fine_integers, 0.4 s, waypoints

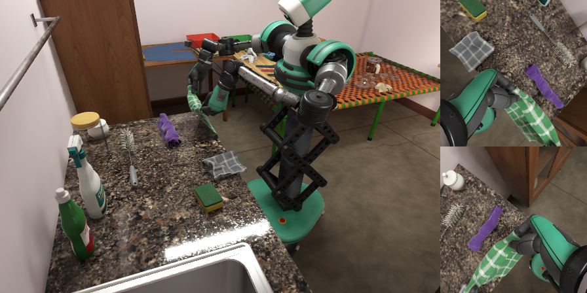R 516 -108 294, 34 71 -62, 34 -71 -62, 0, tips 13 43 124, 21 49 125, 3 49 126, -13 47 122, -27 49 109. L 519 71 292, 33 -71 -62, -34 -70 62, 0, tips 15 -41 125, 22 -51 126, 6 -46 124, -13 -47 121, -28 -49 110. Base. Camera 803 1080 826, -27 -77 -57, -94 34 -1
51628,-10849,29387,-22992,-2470,-5835,0,1327,4322,12400,2140,4912,12529,289,4892,12629,-1277,4723,12174,-2746,4901,10936,51892,7085,29243,22961,-2506,5736,0,1521,-4066,12492,2187,-5097,12588,603,-4594,12448,-1299,-4707,12116,-2799,-4868,10950,0,0,0

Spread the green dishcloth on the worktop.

54990,-10908,26750,-23061,-2192,-5360,0,2090,8064,10188,1852,2607,11328,482,3624,11921,-1276,4793,12172,-2706,4972,10925,55228,7082,26588,23082,-2346,5247,0,2056,-8073,10205,1818,-2604,11384,476,-3668,11905,-1295,-4729,12156,-2772,-4907,10949,1,21,1
